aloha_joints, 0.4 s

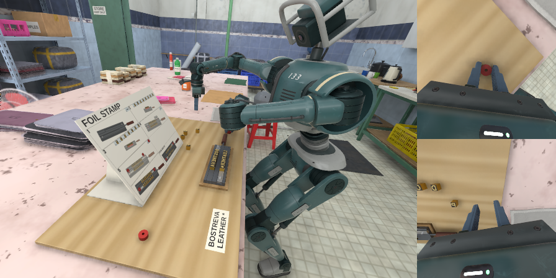R joints 102 62 -105 103 -86 84 40, 452 -321 119, 0 0 -100, 0 -100 0, 32. L joints 78 -10 -102 101 -121 64 43, 268 -210 29, 11 -41 -91, -97 -26 0, 24. Torso joints 301. Base. Camera 478 714 480, -9 -87 -48, -100 7 6
[1.361, -0.176, -1.779, 1.764, -2.104, 1.115, 0.754, 0.22, 1.778, 1.089, -1.833, 1.794, -1.497, 1.474, 0.692, 0.29, 0.301, 0.000, 0.000, 0.000]

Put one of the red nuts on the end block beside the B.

[1.374, -0.175, -1.763, 1.774, -2.088, 1.127, 0.754, 0.12, 1.778, 1.089, -1.833, 1.794, -1.497, 1.474, 0.693, 0.29, 0.301, 0.000, 0.000, 0.000]
